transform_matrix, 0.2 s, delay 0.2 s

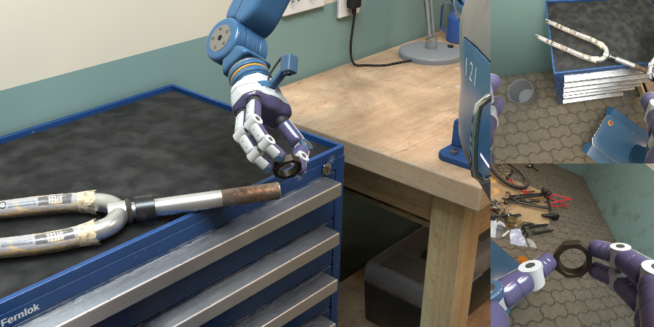R 371 -159 1066, -28 87 -39, 74 46 49, 29, tips 0 -23 144, 12 23 146, -12 23 145. L 572 195 1416, 35 -58 -74, -83 -56 4, 126, tips 0 75 145, 12 -74 147, -12 -74 147. Camera 400 717 1474, 2 -91 -42, -100 -2 -2
right matrix: -0.613 0.738 -0.282 0.371 0.152 0.460 0.875 -0.159 0.775 0.494 -0.394 1.066; gripper: 0.029; thumb: 0.000 -0.023 0.144; index: 0.012 0.023 0.146; middle: -0.012 0.023 0.145
left matrix: 0.437 -0.829 0.350 0.572 -0.598 -0.558 -0.576 0.195 0.672 0.042 -0.739 1.416; gripper: 0.126; thumb: 0.000 0.075 0.145; index: 0.012 -0.074 0.147; middle: -0.012 -0.074 0.147

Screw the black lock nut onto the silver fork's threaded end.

right matrix: -0.348 0.936 0.060 0.324 -0.097 -0.099 0.990 -0.110 0.933 0.339 0.125 1.070; gripper: 0.015; thumb: 0.000 -0.010 0.140; index: 0.012 0.010 0.143; middle: -0.012 0.015 0.143
left matrix: 0.432 -0.829 0.356 0.570 -0.598 -0.558 -0.575 0.195 0.676 0.035 -0.736 1.420
